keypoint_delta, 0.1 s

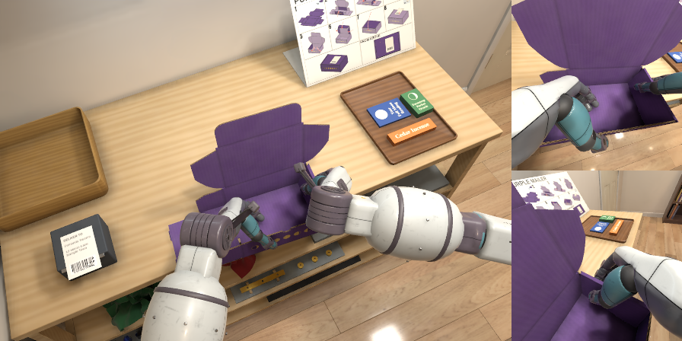R 96 958 563, -44 81 38, 81 17 56, 22, tips 24 44 154, 30 82 154, 6 89 155. L -29 967 447, 59 80 -4, 38 -33 -86, 70, tips 20 -11 153, 30 -103 154, 7 -101 153. Base. Camera 1808, -4 84 54, 100 5 0

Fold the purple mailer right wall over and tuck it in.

R479519486538498550519488525t500502499i500497499m499500500 L501508501499498500503499491t500496500i500500500m499498502 B500500500
